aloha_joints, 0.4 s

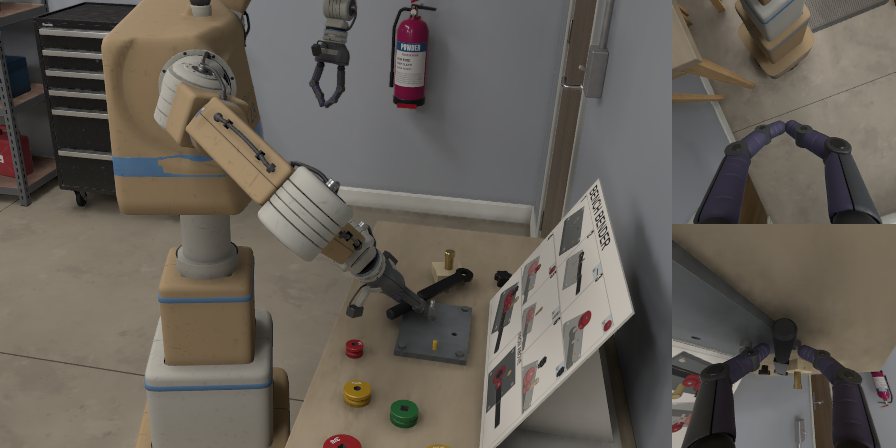R joints 71 59 -118 122 -2 -34 -12, 389 -206 888, 53 42 -74, -62 78 0, 32, tips 0 -25 146, 0 24 147. L joints -19 122 6 107 -67 38 84, 279 467 1067, -15 -20 -97, -82 58 1, 0, tips 0 9 145, 0 -5 146. Torso joints 573. Base. Camera 165 -1342 1599, 7 90 -43, 100 -7 1
[-0.330, 2.129, 0.113, 1.867, -1.175, 0.665, 1.457, 0.00, 0.000, 0.009, 0.145, 0.000, -0.005, 0.146, 1.232, 1.024, -2.064, 2.129, -0.042, -0.594, -0.213, 0.26, 0.000, -0.025, 0.146, 0.000, 0.024, 0.147, 0.573, 0.000, 0.000, 0.000]

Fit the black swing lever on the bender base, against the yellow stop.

[-0.331, 2.129, 0.114, 1.867, -1.175, 0.664, 1.458, 0.00, 0.000, 0.006, 0.144, 0.000, -0.002, 0.144, 1.230, 1.023, -2.063, 2.124, -0.040, -0.592, -0.215, 0.18, 0.000, -0.020, 0.146, 0.000, 0.019, 0.147, 0.573, 0.000, 0.000, 0.000]
